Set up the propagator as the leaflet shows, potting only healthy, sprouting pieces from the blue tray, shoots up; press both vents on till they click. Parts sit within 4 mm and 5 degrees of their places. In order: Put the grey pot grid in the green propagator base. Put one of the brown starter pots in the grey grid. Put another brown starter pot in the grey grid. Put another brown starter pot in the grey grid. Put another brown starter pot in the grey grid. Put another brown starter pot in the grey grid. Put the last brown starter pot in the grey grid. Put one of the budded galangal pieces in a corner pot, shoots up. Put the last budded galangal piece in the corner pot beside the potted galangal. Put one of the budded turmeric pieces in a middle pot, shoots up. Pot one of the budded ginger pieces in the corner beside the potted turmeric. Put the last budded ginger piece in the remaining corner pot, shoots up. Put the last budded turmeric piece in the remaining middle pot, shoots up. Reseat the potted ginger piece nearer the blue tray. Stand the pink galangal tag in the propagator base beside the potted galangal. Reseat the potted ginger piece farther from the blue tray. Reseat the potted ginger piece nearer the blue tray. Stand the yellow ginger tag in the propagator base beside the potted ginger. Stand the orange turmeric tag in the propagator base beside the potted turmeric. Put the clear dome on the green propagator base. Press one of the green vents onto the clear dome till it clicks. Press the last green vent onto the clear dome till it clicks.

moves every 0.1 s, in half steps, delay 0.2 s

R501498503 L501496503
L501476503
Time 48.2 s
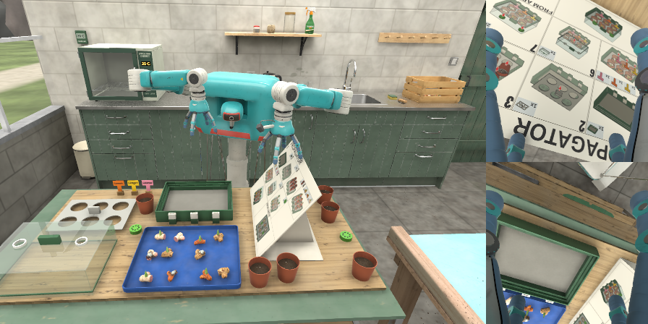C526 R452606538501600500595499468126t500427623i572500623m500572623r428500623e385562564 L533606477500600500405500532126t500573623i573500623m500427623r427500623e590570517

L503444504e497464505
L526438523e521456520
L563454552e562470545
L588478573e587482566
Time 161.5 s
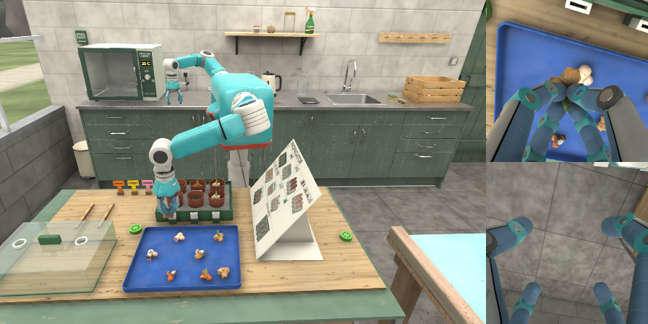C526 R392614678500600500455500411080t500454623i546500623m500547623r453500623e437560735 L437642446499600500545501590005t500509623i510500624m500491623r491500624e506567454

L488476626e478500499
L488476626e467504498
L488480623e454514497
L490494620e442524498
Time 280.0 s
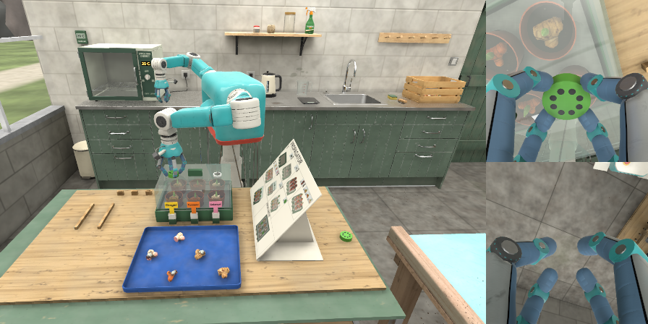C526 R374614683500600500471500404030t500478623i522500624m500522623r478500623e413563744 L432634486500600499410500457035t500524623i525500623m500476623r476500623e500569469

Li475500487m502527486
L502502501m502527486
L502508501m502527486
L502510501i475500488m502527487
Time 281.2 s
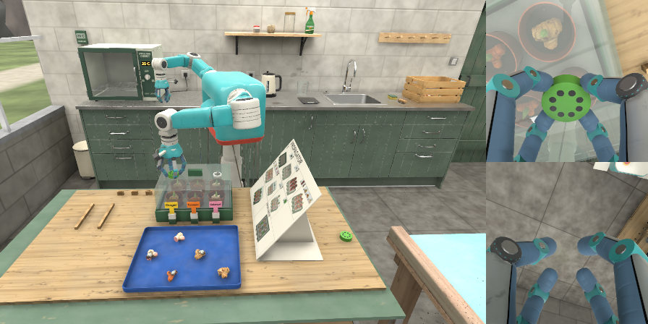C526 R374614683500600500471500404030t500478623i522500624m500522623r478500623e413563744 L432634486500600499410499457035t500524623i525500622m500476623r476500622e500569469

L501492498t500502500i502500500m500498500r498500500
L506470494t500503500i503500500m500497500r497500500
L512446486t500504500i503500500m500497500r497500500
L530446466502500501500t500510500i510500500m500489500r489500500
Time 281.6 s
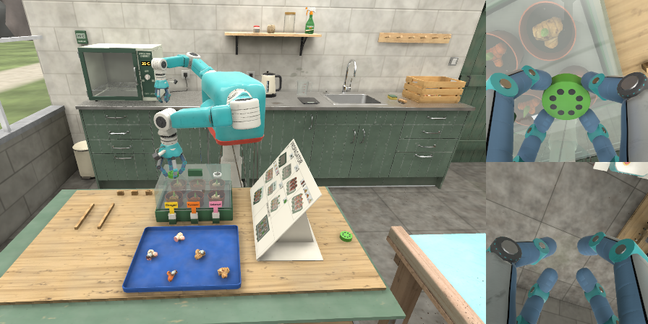C526 R374614683500600500471500404030t500478623i522500624m500522623r478500623e413563744 L432633486501600499410500457040t500527623i528500623m500473623r474500623e501568469

L544458449t500509500
L543476450i507500500
L531490464t500503500r496500500
L517496482501500498500
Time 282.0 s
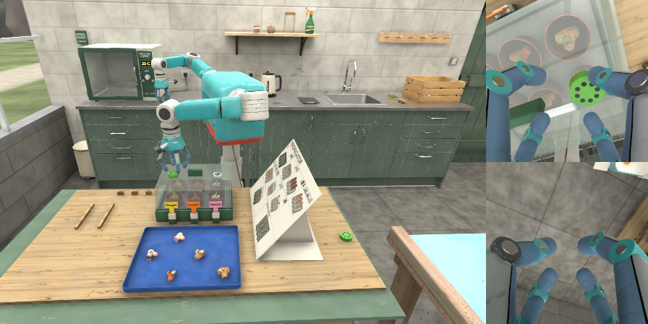C526 R374614683500600500471500404030t500478623i522500624m500522623r478500623e413563744 L439623478500600500410500457058t500536623i536500623m500464623r465500623e511561472

hold
hold
hold
B496500503
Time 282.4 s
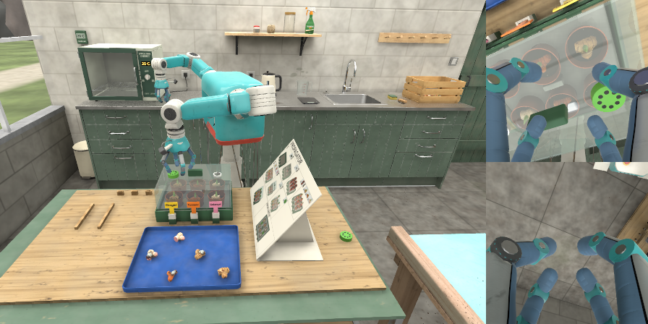C526 R374614683500600500471500404030t500478623i522500624m500522623r478500623e413563744 L442623474501600501410501457062t500537623i537500623m500462623r463500623e513559473

B486500511
B472499524
L512494502 B459499536
R510494503 B450500542
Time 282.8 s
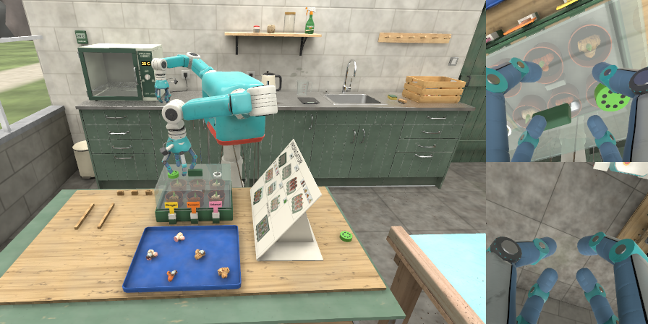C526 R375614682501600500472501404030t500478623i522500624m500522623r478500623e415563744 L447623475501600501411502455062t500537623i537500623m500462623r463500623e523559476

B444500549
B445501553
L501500498 B450501554
B459501550
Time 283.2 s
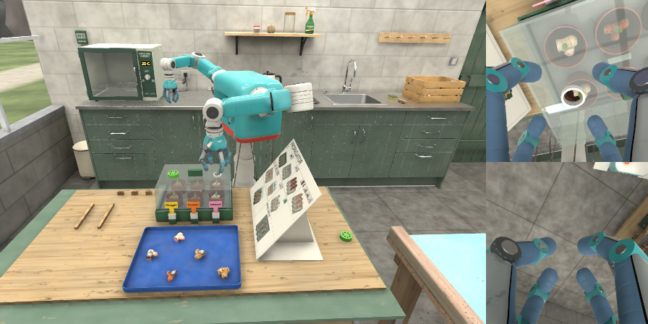C526 R391613681500600500482500402030t500478623i522500624m500522623r478500623e424563746 L484622481501600501416501446062t500537623i537500623m500462623r463500623e559559491

B470501542
L496498500 B485502530
L492500498
hold
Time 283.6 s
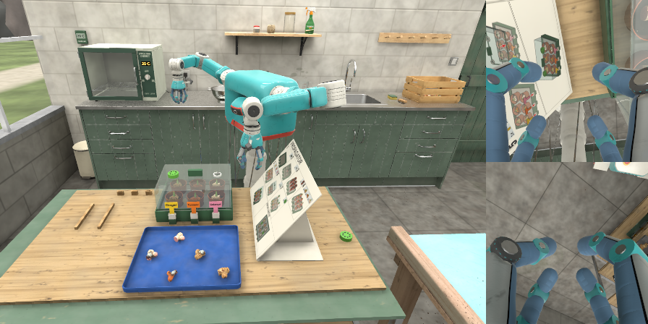C526 R401613677500600500491500400030t500478623i522500624m500522623r478500623e425563743 L512622487500600500421500439062t500537623i537500623m500462623r463500623e582559501

R499500502 L495498502
hold
hold
L501498498
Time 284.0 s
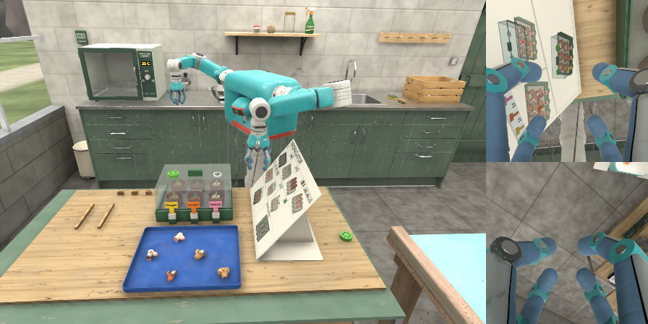C526 R399614674500600500493500400030t500478623i522500624m500522623r478500623e424563742 L514623487501600501422501437062t500537623i537500623m500462623r463500623e584559502

hold
hold
hold
L505464498 B500500500
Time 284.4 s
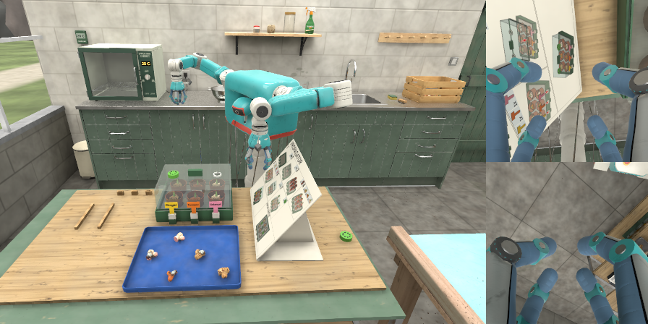C526 R399614674500600500493500400030t500478623i522500624m500522623r478500623e424563742 L514623487501600501422501437062t500537623i537500623m500462623r463500623e584559502

L511430492
L529408484
L550400470
L573414458
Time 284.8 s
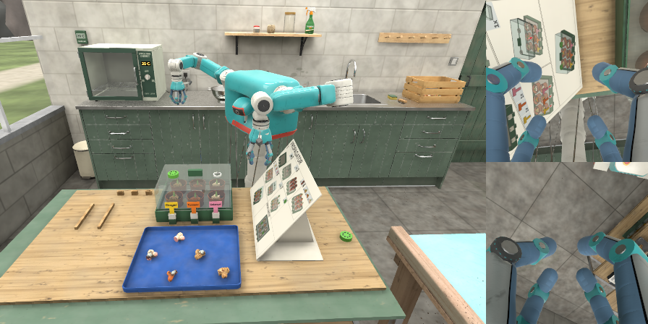C526 R400614674500600500493500400030t500478623i522500624m500522623r478500623e424563742 L516613486501600501422501437062t500538623i537500623m500462623r463500623e586556504

L590434449
L601456441
L602474437
L605488437e527488530
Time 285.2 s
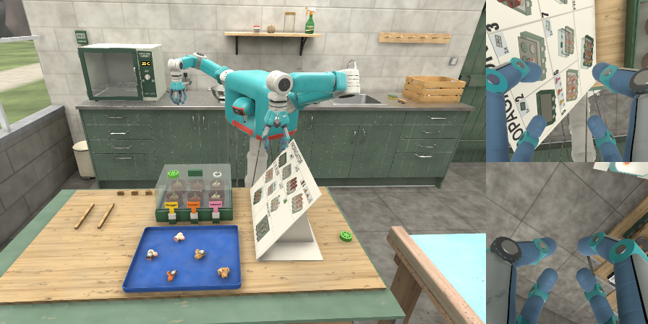C526 R400614674500600500493500400030t500478623i522500624m500522623r478500623e424563742 L533596476500600501422501437062t500538623i537500623m500462623r463500623e595549514

L607496438e520494522
L607506438e513498514
L604518438498500499500
L601532439
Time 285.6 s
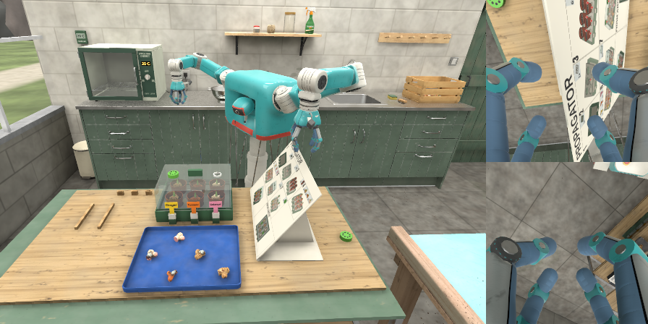C526 R400614674500600500494500400030t500478623i522500624m500522623r478500623e424563742 L556594462500600501422501437062t500538623i537500623m500462623r463500623e599547519

L597548443
L585568448
L571586457
L556602469
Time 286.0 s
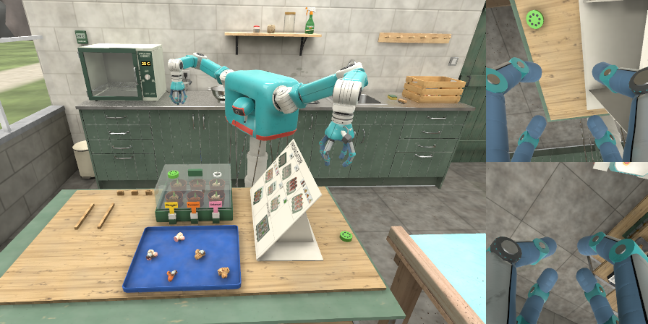C526 R400614674500600500494500400030t500478623i522500624m500522623r478500623e424563742 L578603449500600501422500437062t500538623i537500623m500462623r463500623e598549516

L542610477
L529616484
L519618490
L512614495
